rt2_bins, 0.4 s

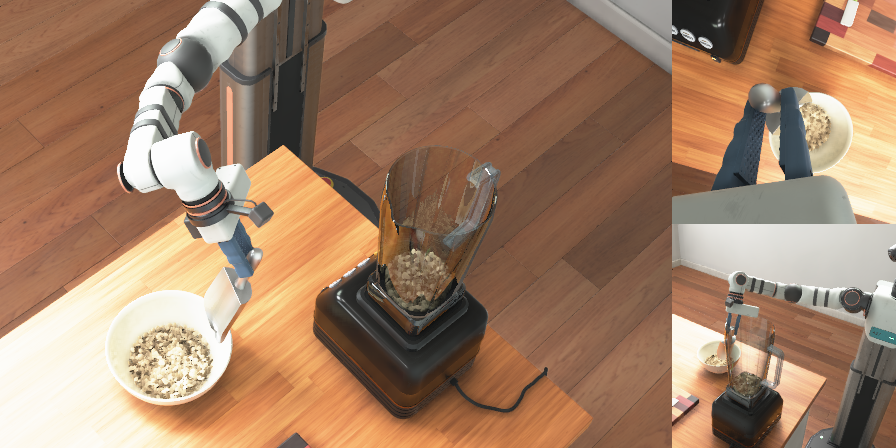R 413 -568 292, 49 11 -87, 54 -82 20, 21. Camera 1046 -1168 1661, -36 45 -82, 71 70 8

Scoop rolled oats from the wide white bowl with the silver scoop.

0 109 108 131 123 134 110 255
